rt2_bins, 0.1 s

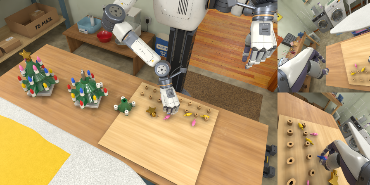R 517 164 34, 0 0 -100, 67 74 0, 1, tips 15 36 123, 19 59 125, 6 44 70, -10 40 62, -21 40 56. L 460 380 383, 0 0 -100, -92 -39 0, 11, tips 15 -29 124, 15 -66 125, 6 -44 74, -10 -40 66, -21 -39 60. Base. Camera 1127 301 843, -59 -31 -74, -46 89 0

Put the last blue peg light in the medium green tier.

0 129 122 135 122 119 130 255 128 127 129 128 129 129 128 128 127 128 128 127 128 128 128 128 128 128 128 128 128 225 128 128 128 128 128 128 128 128 128 128 128 128 128 128 128 128 128 128
